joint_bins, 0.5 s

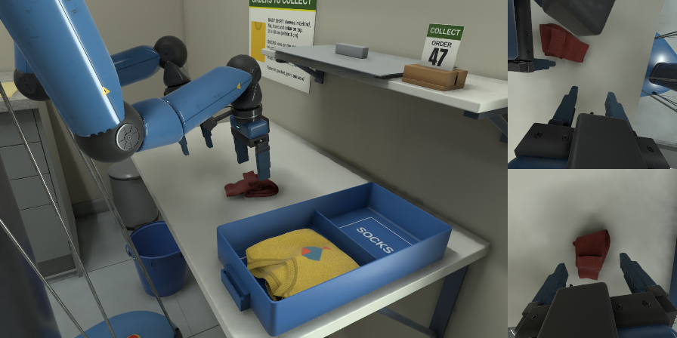R joints -36 10 93 -3 -97 23, 443 38 893, 12 3 -99, 22 -98 -1, 94. L joints -17 -22 130 7 -95 -66, 322 117 926, 19 -17 -97, -98 -12 -17, 50. Torso joints 764. Base. Camera 222 -693 1257, 26 86 -44, 96 -29 1

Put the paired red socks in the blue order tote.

129 130 125 129 128 157 255 128 128 128 128 128 128 137 128 128 128 128
